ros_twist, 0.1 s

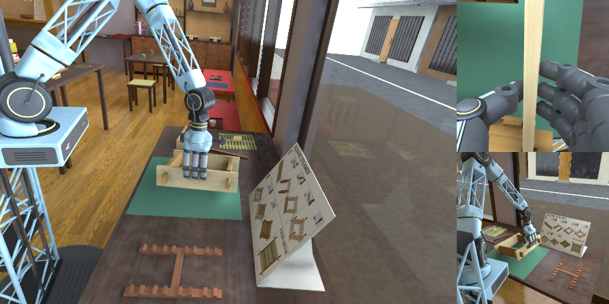R 596 -62 123, -1 -8 -100, -29 -95 8, 9, tips 0 -18 176, 30 14 177, 0 14 177, -30 14 177. Camera 479 -937 663, 23 86 -45, 97 -21 9

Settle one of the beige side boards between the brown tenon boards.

twist: {linear: {x: 0.007, y: -0.004, z: 0.016}, angular: {x: 0.00, y: 0.00, z: 0.00}}
gripper: {position: 0.000}
thumb: {thumb_x: 0.000, thumb_y: 0.000, thumb_z: 0.000}
index: {index_x: 0.000, index_y: 0.000, index_z: 0.000}
middle: {middle_x: 0.000, middle_y: 0.000, middle_z: 0.000}
ring: {ring_x: 0.000, ring_y: 0.000, ring_z: 0.000}
